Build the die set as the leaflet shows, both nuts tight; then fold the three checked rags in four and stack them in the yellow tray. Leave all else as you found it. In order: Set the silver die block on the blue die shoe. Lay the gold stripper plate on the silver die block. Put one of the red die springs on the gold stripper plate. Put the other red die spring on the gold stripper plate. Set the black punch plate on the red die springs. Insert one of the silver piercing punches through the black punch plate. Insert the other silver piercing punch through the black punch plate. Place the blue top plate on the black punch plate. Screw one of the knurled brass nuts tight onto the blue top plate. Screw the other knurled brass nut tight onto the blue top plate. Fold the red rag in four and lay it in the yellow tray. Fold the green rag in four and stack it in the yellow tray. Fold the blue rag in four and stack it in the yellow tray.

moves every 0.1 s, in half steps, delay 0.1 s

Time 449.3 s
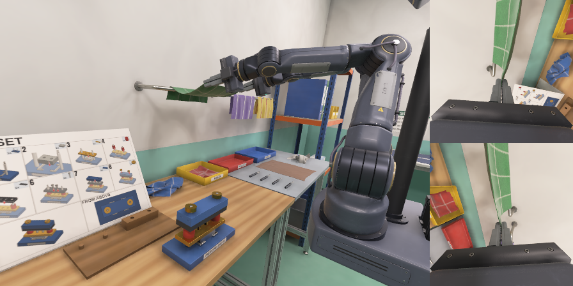C511 R528491498429538560471407524002e647454468 L492491451419536547530593481002e618467414

R537486480485498481500 L535488480487504477500
R545486478479498475500 L545488476483504471500
R549490476477496473500 L549492476481504471500
R551496477477496473500 L549498474481504471500
R551504475479498473500 L549504474481504471500
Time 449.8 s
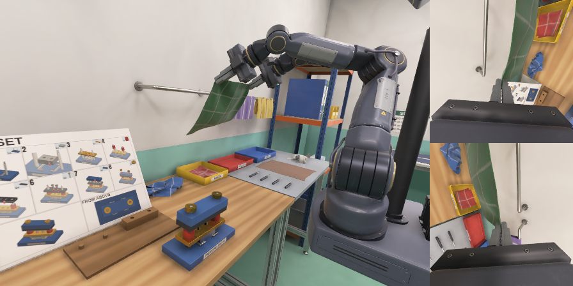C511 R539488493438560550452420537002e654454472 L503488446432559543549580467002e620469416

R553510473479498473500 L551510473482504469500
R553518473479498473500 L553518473482504469500
R555526473477498473500 L556526471479504471500
R557534473479500473500 L555536473479504471500
R557544473479502473500 L557544473481506471500
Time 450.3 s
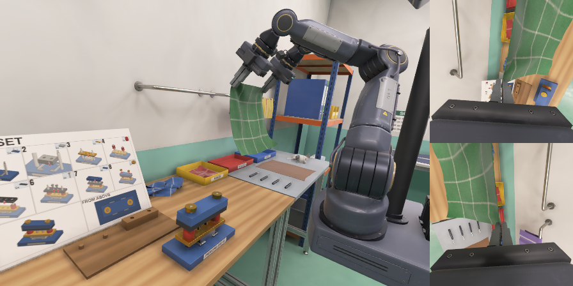C511 R555494486457584533433446551002e658455473 L519494438455584530569554452002e620468415

R558554471479500471500 L557554473479506471500
R555560473479500471500 L555562473479504471500e505510514
R553568475477500471500 L553572473479502471500e505512518
R547576476479500473500 L547576474481502473500
R541582480481500475500 L539582478481502475500
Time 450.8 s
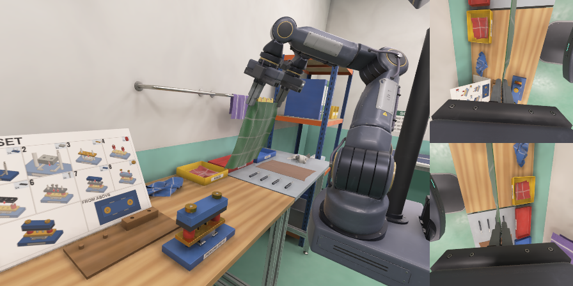C511 R568509480478596516423473558002e659455474 L532509432478596516577528442002e622470417

R535582482483502479500 L533584480483500477500
R527572485487502481500 L527574485487500481500
R523560487489500485500 L523558487489500485500
R516542491493500490500 L514542491491500490500
R510524495496500494500e490498494 L510524493494500494500
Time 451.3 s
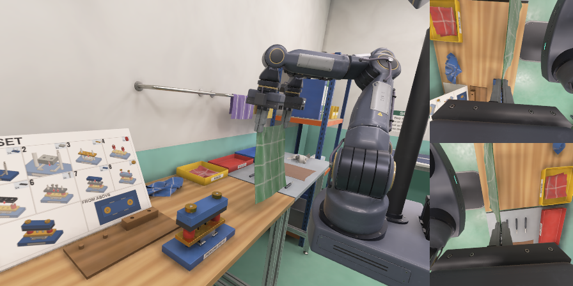C511 R576529476496600504421494561002e655455475 L540529428495600503580506440002e620473423

L506510494
R502502496
hold
hold
hold
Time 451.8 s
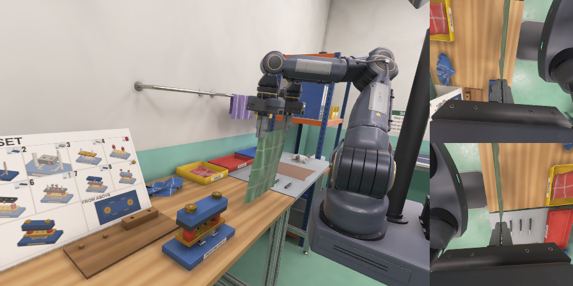C511 R576531476497600503421496561002e654454474 L541531428497600502580503440002e620474423

hold
hold
hold
hold
hold
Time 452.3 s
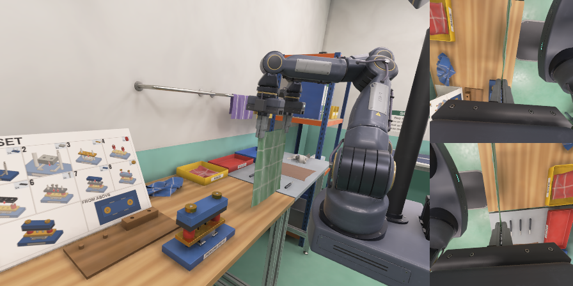C511 R576531476497600503421496561002e654454474 L541531428497600502580503440002e620474423

hold
hold
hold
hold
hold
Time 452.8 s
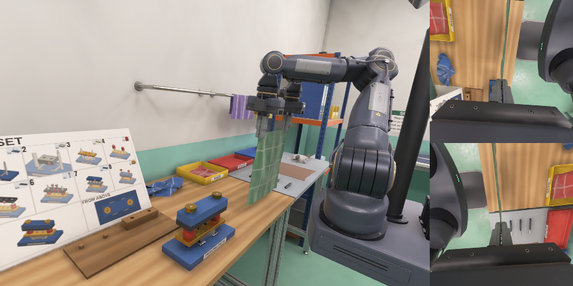C511 R576531476497600503421496561002e654454474 L541531428497600502580503440002e620474423

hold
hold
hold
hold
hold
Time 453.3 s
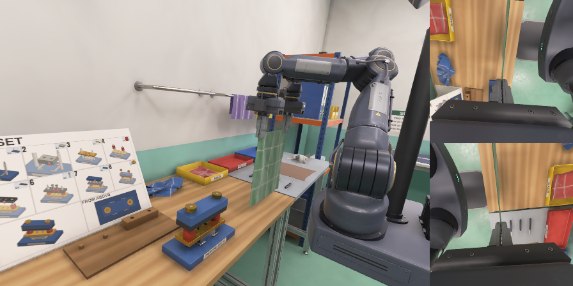C511 R576531476497600503421496561002e654454474 L541531428497600502580503440002e620474423

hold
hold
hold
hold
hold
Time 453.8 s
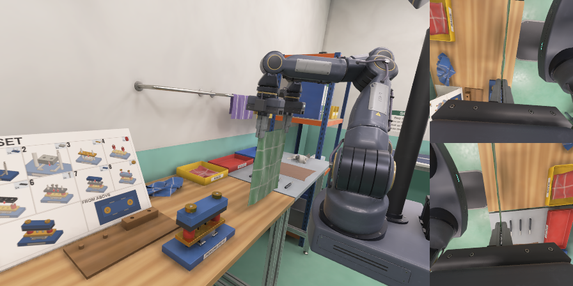C511 R576531476497600503421496561002e654454474 L541531428497600502580503440002e620474423

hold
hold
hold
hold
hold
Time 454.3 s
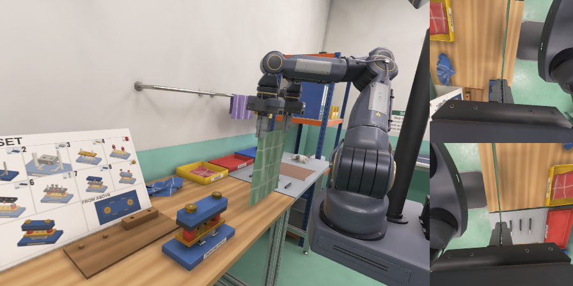C511 R576531476497600503421496561002e654454474 L541531428497600502580503440002e620474423

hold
R500512500498500498500 L498512500500500498500
R498524502496500496500 L494526502498500496500
R490536509494500496500 L486538507496498494500
R479540517494498494500 L477540515496498494500
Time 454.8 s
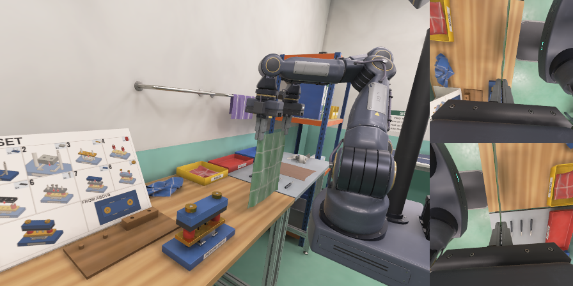C511 R576535476499600501420499561002e650455474 L540535429499600501580501440002e617474426

R467538524493498490500 L467538524492500492500
R458532530491500490500 L458532530493500490500
R456530532493500490500 L456530532493500490500
R458532532494500492500 L456530530495500490500
R458534532494500492500 L456534530494500492500
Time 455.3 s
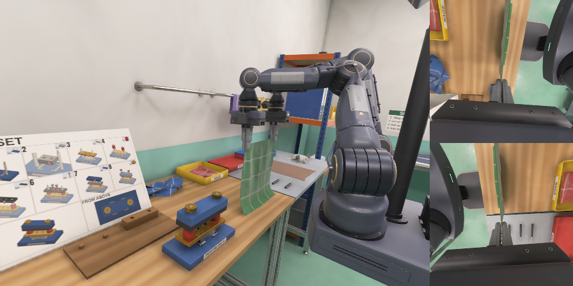C511 R565545484509599493420511559002e630458476 L529545436508599494580490440002e600479435

R458536530494500494500 L458536530494500494500
R460540530496500496500 L460540530496500496500
R463542528498500496500 L461542528498500496500
R465544526 L463544526
R465548526500500500500e447534509 L465548526
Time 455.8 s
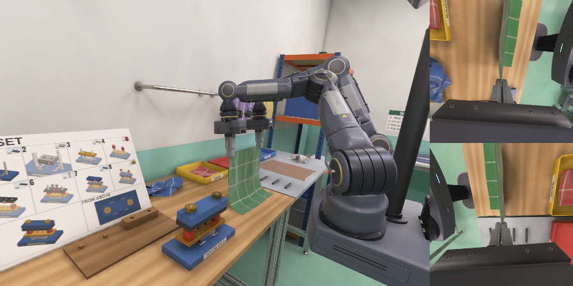C511 R554556493514598489421518559002e614467480 L518556445514598489579482441002e585487442

R465550526500500502500 L465550526502500502500
R465552526502500504500 L465550524504500504500
R469552524506500508500 L467552522506500508500
R471554523509502510500 L471554523507500510500
R475548519509500510500 L477548519509500510500
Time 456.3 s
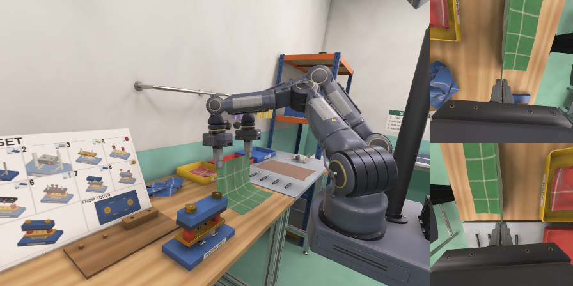C511 R544570500511599492421514559002e603475483 L508570452511599492579487441002e578496446

R479542515507500510500 L479542515509500512500
R486530509505500510500 L485530511505500510500
R492520506506500506500 L492520508504500506500
R498508504 L496508502
R500502500 L498502498
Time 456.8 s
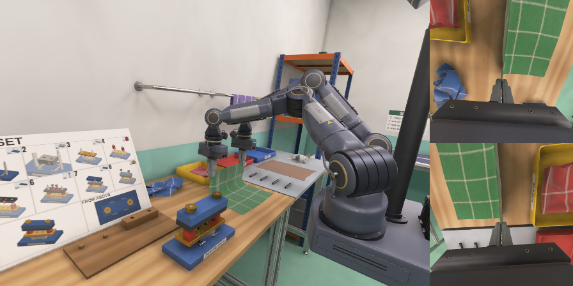C511 R540580503503600497420504560002e600478483 L504580456503600498580496440002e577499448

L500498498
hold
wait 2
Le494492494
Le485472481
Le477458471
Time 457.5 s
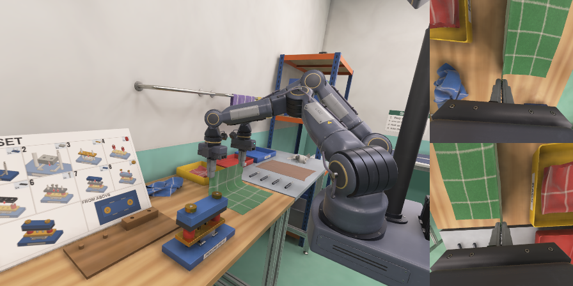C511 R540580503503600498420504560002e600478483 L503580456503600498580496440002e575496446

Le474456467
Le472460465
R504498498502500502500 L502498498502500502500e476464465
R508498494504500506500 L506498492506500506500e497468474
R515496489507500510500 L515496487507500510500e519472483
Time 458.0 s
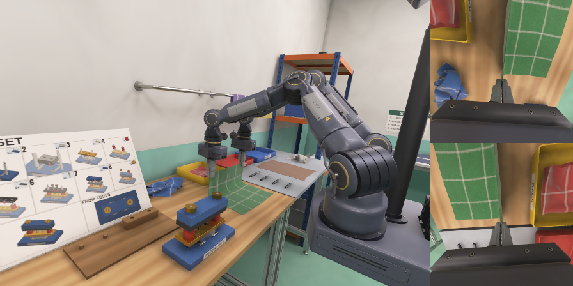C511 R540580503502600498420503560002e602477483 L503580455502600499580498440002e571485437

R523496483513500517500 L523494483511500517500
R527496477517502521500 L529496477517500521500
R535500474519502525500 L536500470519500525500
R540504468519500525500 L540506468519500525500
R542510466519500523500 L542512466517500523500
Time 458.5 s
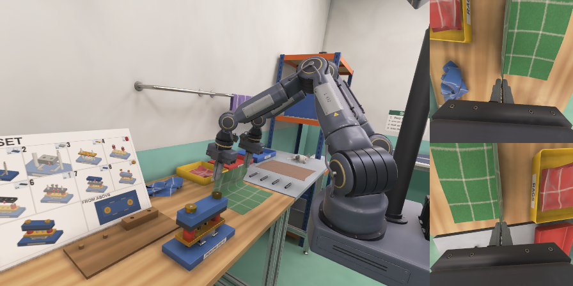C511 R547580498484598512422480559002e611466474 L511580450484598513578520441002e582473428

R542516468517500521500 L542516466515500521500
R542522468515500519500 L540522466513500519500
R540524468513500517500 L540526468511500517500
R535524472509500512500 L536526470507500512500
R529522477508500508500 L527522473506500508500e387492400
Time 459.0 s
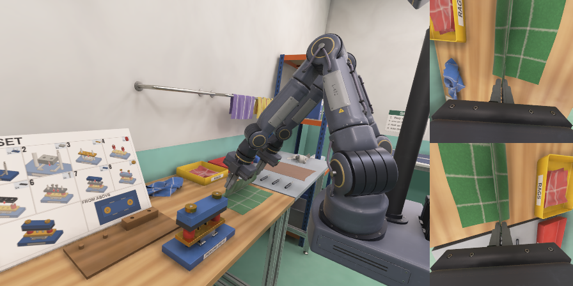C511 R558585489467591525428459555002e611464455 L522586441468591525573541445002e570462407

R527526479506500506500 L525522477504500506500e396510421
R531532478504500504500 L529528479506500506500e412524452
R535538478504500504500 L533536478504500506500e425534478
R533538480 L531538480504500504500e440536499
R525532483 L525534483
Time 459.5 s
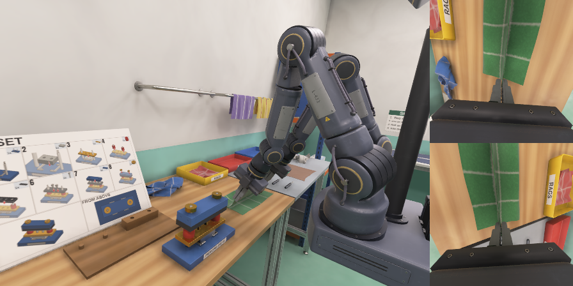C511 R566595483462588528430453553002e603470440 L530595435462588528570547447002e548469395

R519526487 L519524489
R512516493 L512514493
R508506496 L508506496
L504502498
R502500500
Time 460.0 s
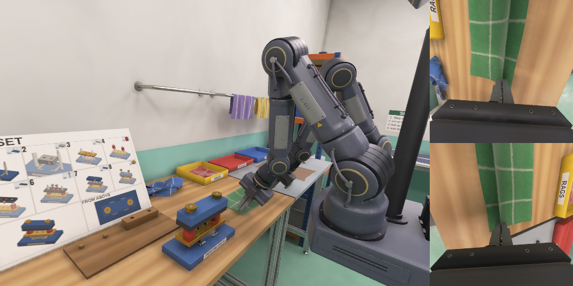C511 R569599481462588528430453553002e600474437 L533599433462588529570547447002e543472397

hold
hold
R502498500500500500514 L502498500500500500514
hold
hold
hold
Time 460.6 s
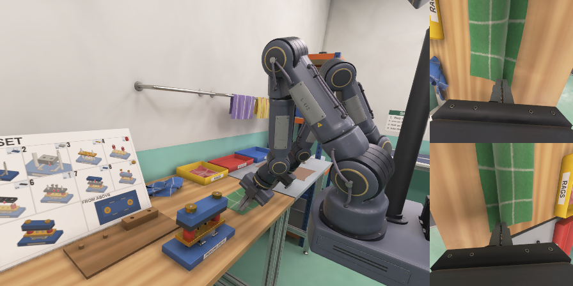C511 R569599481462588528430453553011e600474438 L533599433462588529570547447002e543472397

hold
hold
hold
hold
R510492493498498498500 L508492492498498496500
R517484487496494494505 L517484487494494494505
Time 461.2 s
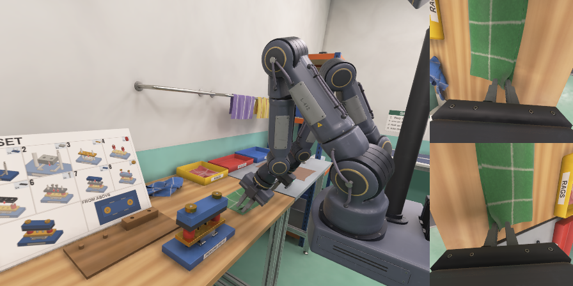C511 R569598480463589528429454553016e601473438 L533598432463589528571546447016e544471396

R513472487493490490500 L515474489491490490500
R506466494491488486508 L508466494489488485508
R500468500491488486500 L506468500491488486500
R496474500493488488500 L508474504495488488500e575474524
R492482502495488490500 L506482508498488492500e540486510
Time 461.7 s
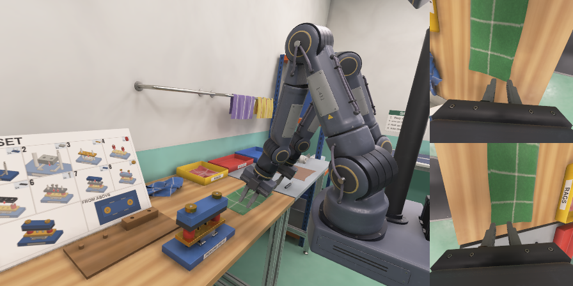C511 R571591479470594518420465549024e613463455 L536592431471594518580534451024e563462399

R490484500494490492500 L504484508500488492500e499494482
R488482501494488492500 L508486504497488490500
R478482503495482490503 L514484501497482488500
R468482506495474486504 L518482503497474484504
R460484508493470486500e499518566 L522482507499470484500
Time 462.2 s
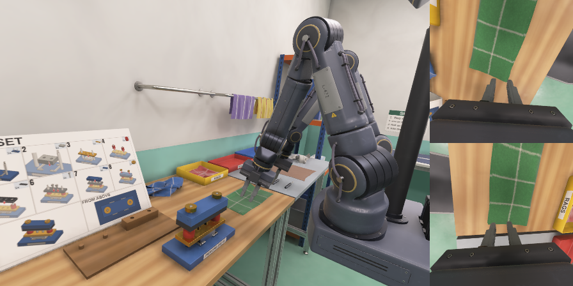C511 R565587480479597509409477536024e617462472 L538587433479597512591524465024e559461390

R453486510493468486506 L524484509499470484506
R451488510493468488500 L524486509499470484500
R451488510493468488500 L524490509501468484508
R453490510495470488500 L523492511501468486500
R454490508495468488504 L521494511501468488500
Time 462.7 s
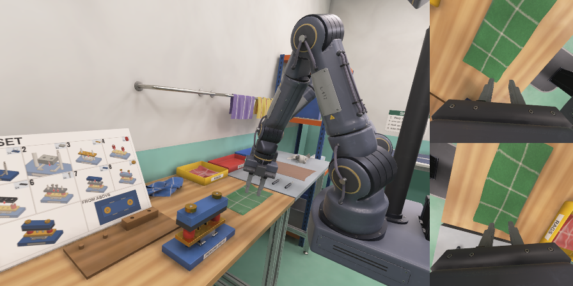C511 R553584482490599499401490511030e612469484 L543584435490599508599511490032e557461387

R458492504495468490500 L519496515502468490500
R462496500496466492500 L519496515502466492504
R468498494498466494500 L517498515500468492500
R470500491498466496503 L515498517500468494500
R473504489500466498500 L513500519502466496500
